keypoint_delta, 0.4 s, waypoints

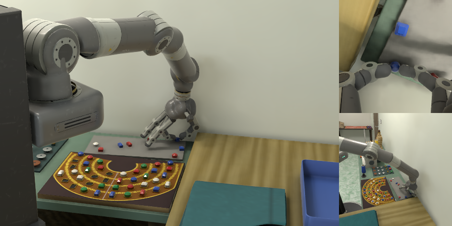R 44 870 1903, -7 99 13, -95 -3 -30, 13, tips 0 -20 158, 30 120 161, 0 16 160, -30 120 161. Base. Camera 892, 1 37 93, 100 -2 0

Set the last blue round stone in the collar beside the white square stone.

R466477460496499499504499502t500501499i500499501m500499500r500498501 B500500500
